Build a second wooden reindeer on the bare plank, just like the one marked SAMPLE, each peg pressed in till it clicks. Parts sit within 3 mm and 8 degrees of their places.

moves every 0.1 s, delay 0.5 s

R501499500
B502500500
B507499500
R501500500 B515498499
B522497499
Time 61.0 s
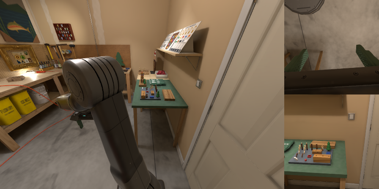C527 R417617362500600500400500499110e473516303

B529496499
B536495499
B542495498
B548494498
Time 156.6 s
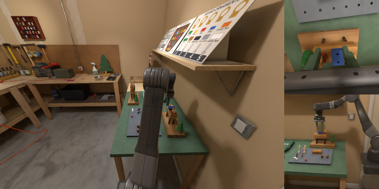C528 R551613422499600501502499600048e514530343

R456524487
R456525487
R456526487500499500500
R458527487
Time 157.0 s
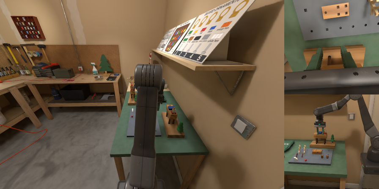C528 R529625417500600501500499600040e503525337

R459528488
R464528489
R470527491
R482521494
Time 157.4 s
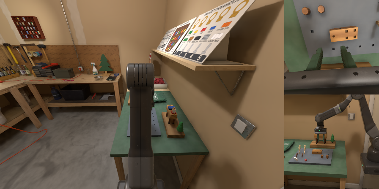C528 R509636412500600501499499600040e496525336

R491514497500499500500
R498506498
hold
R500499499
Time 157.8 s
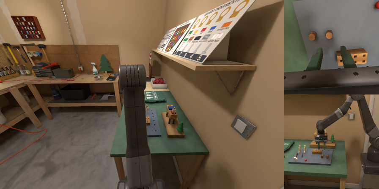C528 R495647408500600500499500600040e490526338

hold
hold
hold
R502500499
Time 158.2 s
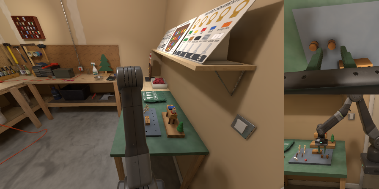C528 R491653407501600500498500600040e487528341

R502500500
hold
hold
hold
R500502499
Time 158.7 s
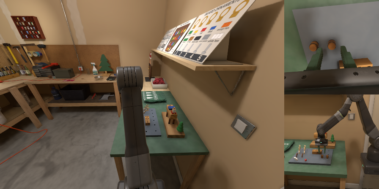C528 R491653407500600500498500600040e487528341

R500506499500500501500
R500511499
R500516499
R500519498
R500518499
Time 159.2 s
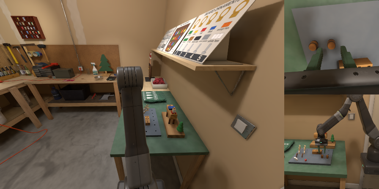C528 R492653407500600500498500600040e487529342

R501513499
R501508498
hold
R500500499
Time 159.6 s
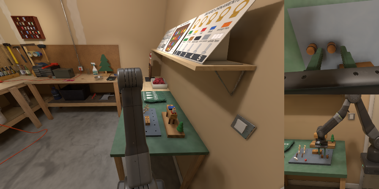C528 R491659407500600500498500600040e487530345

R500499500500501500460
hold
R500499499500500500500
hold
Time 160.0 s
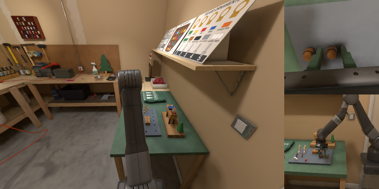C528 R492664407500600500498500600040e486533349

hold
hold
hold
hold
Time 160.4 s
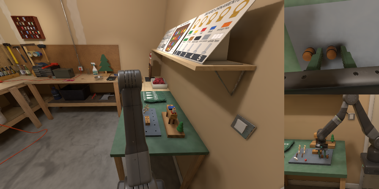C528 R492664407500600500499500600037e486533349

R500494499
R501486499
R503474500
R506464501
R513457502500498500500
R522455505500497500500
R532458507500496500500
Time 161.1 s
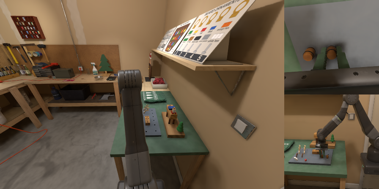C528 R492662407500600500499500600021e486532347

R538464509500496500500
R543469510500496500500
R546474511500496499500
R548478511500496499500
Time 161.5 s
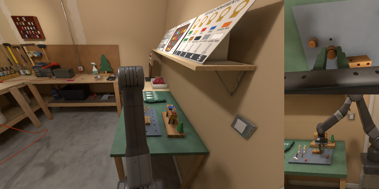C528 R495649408500600500498500600021e489527340

R548481512500496499500
R549482512500496500500
R549482511500496500500
R550482511500496499500
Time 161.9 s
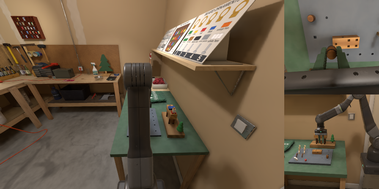C528 R510633411499600500492500600021e497524335

R549483512500497499500
R549484512500497500500
R549486512500496500500
R547490511500496499500
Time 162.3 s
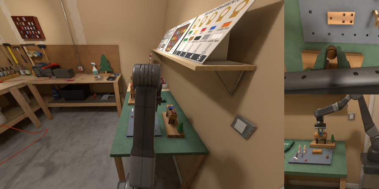C528 R532624417499600500486500599021e505526338

R541495509500497499500
R527502506
R514506503
R504504501
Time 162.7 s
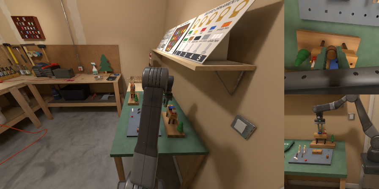C528 R554616422499600500480500598021e514530343

hold
hold
hold
hold
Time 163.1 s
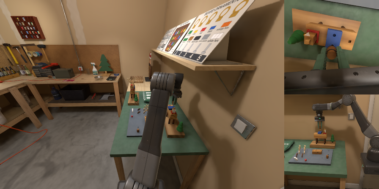C528 R571615426499600499476500597021e523537349

R498499498
hold
hold
R498499499
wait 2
R499502499
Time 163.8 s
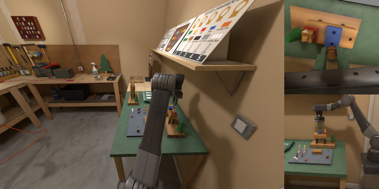C528 R572616427500600500476500597021e524538350

R499505499501499500500
R499508499
R499509499
R499508499
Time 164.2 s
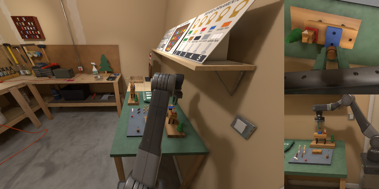C528 R572616427500600500476500597021e524538350

R499507499
R499506499
R499506499
R499506499
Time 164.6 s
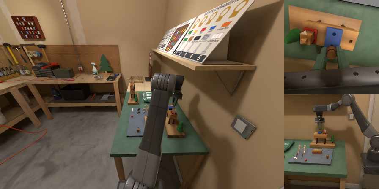C528 R572619427500600500475500597021e524538350

R499506499
R499508499
R499510499
hold
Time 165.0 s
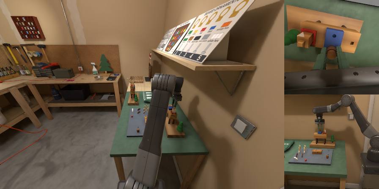C528 R572622427500600500475500597021e524539351

hold
R499504499
R499500499499500501510
R499499499
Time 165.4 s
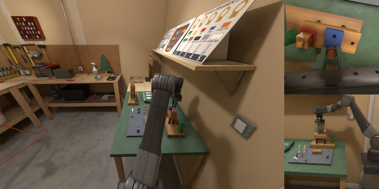C527 R572623427500600501475499597021e524539352

hold
hold
hold
R499498498
hold
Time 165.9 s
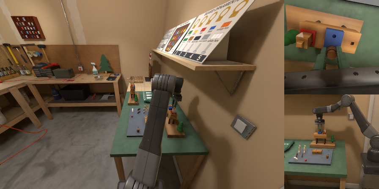C528 R572623427499600500475499597021e524539351

hold
hold
R499493500
R498485499
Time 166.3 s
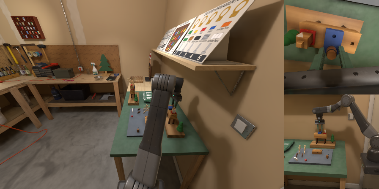C528 R572623427499600500475500597031e524539351

R492475496
R484471492
R470484487
R457503482500500500509
R453515480
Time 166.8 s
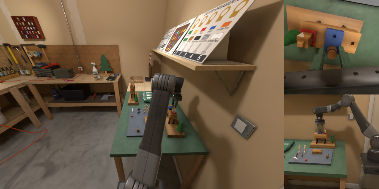C528 R572622427499600500475500597031e524539351

R454519480500499500500
R455521480
R454521480
R454521480
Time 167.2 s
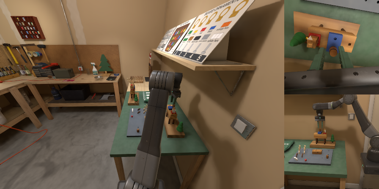C528 R565613424499600500475499597031e519533346

R455521481
R455521480500499500500
R455520480
R455520480
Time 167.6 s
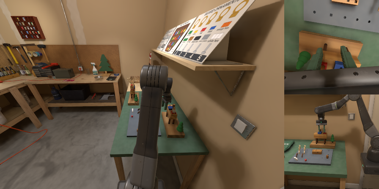C528 R545621416500600500474499597040e510526338

R455521481
R455522481
R456522481
R462524483500499500500
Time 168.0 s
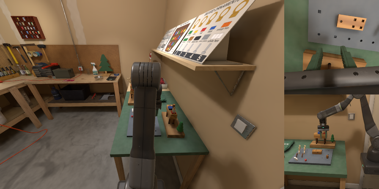C528 R525630408500600500474500596040e502523332

R470526486
R482522492
R493515496
R499507498
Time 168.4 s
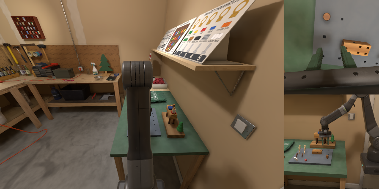C527 R505640400500600500473500596040e494521330

R500501499
hold
hold
hold
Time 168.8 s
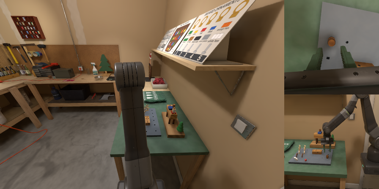C527 R492651395501600500473500596040e488523333

hold
R502500500
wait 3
R500502499
R500505499
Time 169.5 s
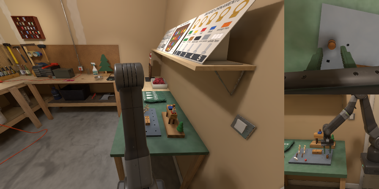C528 R491653394500600500473500596040e487524334

R500511499500500501500
R500517499
R500519499
R500518499
